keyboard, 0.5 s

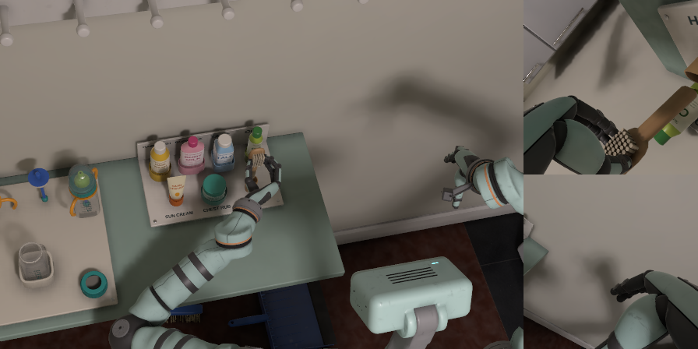R 519 1321 733, 0 100 0, 0 0 100, 81, tips 13 -10 103, 18 89 104, 3 90 105. L 158 1529 869, -23 0 97, -97 0 -23, 19, tips 12 -23 104, 17 -54 106, 3 -55 105. Base. Camera 1682, 9 87 48, 99 -11 0

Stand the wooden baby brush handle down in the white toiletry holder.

L> f21 w2 e1 l2 x14
